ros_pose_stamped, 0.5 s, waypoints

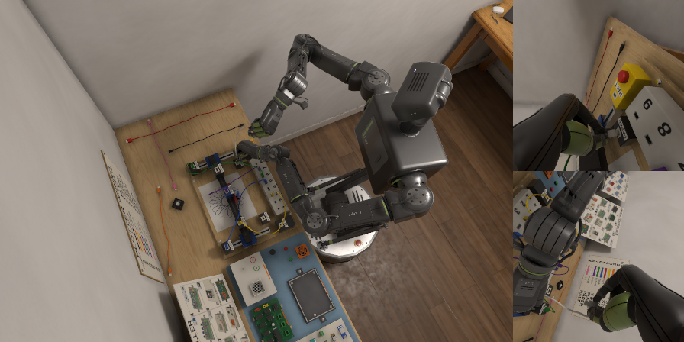R 508 -134 313, 76 -14 -64, 18 98 0, 1, tips 17 35 125, 16 58 125, 7 44 65, -10 42 58, -22 41 52. L 560 -140 75, 61 16 -78, -35 93 -9, 0, tips 15 -39 125, 16 -53 126, 6 -44 68, -10 -42 60, -22 -40 54. Base. Camera 627 468 1424, -9 -37 -92, -99 17 3
right_pose: {position: {x: 0.5081, y: -0.1341, z: 0.3132}, orientation: {x: 0.081, y: 0.902, z: -0.037, w: 0.423}}
right_gripper: {position: 0.0007}
right_thumb: {thumb_x: 0.0166, thumb_y: 0.0354, thumb_z: 0.1245}
right_index: {index_x: 0.0158, index_y: 0.0582, index_z: 0.1254}
right_middle: {middle_x: 0.0066, middle_y: 0.0439, middle_z: 0.0654}
right_ring: {ring_x: -0.0097, ring_y: 0.0422, ring_z: 0.0582}
right_little: {little_x: -0.0216, little_y: 0.0409, little_z: 0.0525}
left_pose: {position: {x: 0.5595, y: -0.1400, z: 0.0754}, orientation: {x: -0.185, y: 0.925, z: 0.018, w: 0.332}}
left_gripper: {position: 0.0000}
left_thumb: {thumb_x: 0.0152, thumb_y: -0.0386, thumb_z: 0.1254}
left_index: {index_x: 0.0163, index_y: -0.0530, index_z: 0.1260}
left_middle: {middle_x: 0.0063, middle_y: -0.0436, middle_z: 0.0677}
left_ring: {ring_x: -0.0099, ring_y: -0.0417, ring_z: 0.0601}
left_little: {little_x: -0.0217, little_y: -0.0403, little_z: 0.0542}
base: {forward: 0.0000, left: 0.0000, turn_left: 0.000}

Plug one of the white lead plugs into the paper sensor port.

right_pose: {position: {x: 0.5078, y: -0.1345, z: 0.3132}, orientation: {x: 0.080, y: 0.902, z: -0.037, w: 0.423}}
right_gripper: {position: 0.0000}
right_thumb: {thumb_x: 0.0171, thumb_y: 0.0423, thumb_z: 0.1225}
right_index: {index_x: 0.0168, index_y: 0.0513, index_z: 0.1234}
right_middle: {middle_x: 0.0066, middle_y: 0.0445, middle_z: 0.0652}
right_ring: {ring_x: -0.0098, ring_y: 0.0422, ring_z: 0.0577}
right_little: {little_x: -0.0213, little_y: 0.0414, little_z: 0.0520}
left_pose: {position: {x: 0.5595, y: -0.1405, z: 0.0720}, orientation: {x: -0.264, y: 0.906, z: 0.030, w: 0.329}}
left_thumb: {thumb_x: 0.0153, thumb_y: -0.0469, thumb_z: 0.1227}
left_index: {index_x: 0.0175, index_y: -0.0449, index_z: 0.1234}
left_middle: {middle_x: 0.0063, middle_y: -0.0436, middle_z: 0.0678}
left_ring: {ring_x: -0.0099, ring_y: -0.0418, ring_z: 0.0602}
left_little: {little_x: -0.0207, little_y: -0.0403, little_z: 0.0552}
base: {forward: 0.0001, left: -0.0001, turn_left: 0.000}
